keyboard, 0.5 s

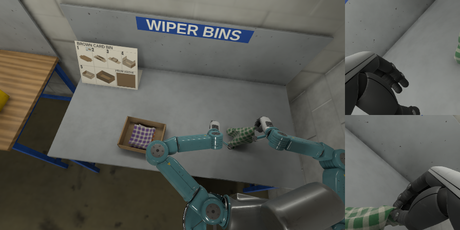R 513 920 391, 3 99 17, 20 -17 96, 0, tips 15 42 122, 20 56 125, 5 57 124. L 276 988 384, 1 100 7, -21 7 -98, 37, tips 15 -21 124, 21 -73 125, 4 -73 125. Base. Camera 1978, 4 90 44, 100 -5 0

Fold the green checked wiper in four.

R> d33 f29 s7 k1 L> d26 f6 w1 x1
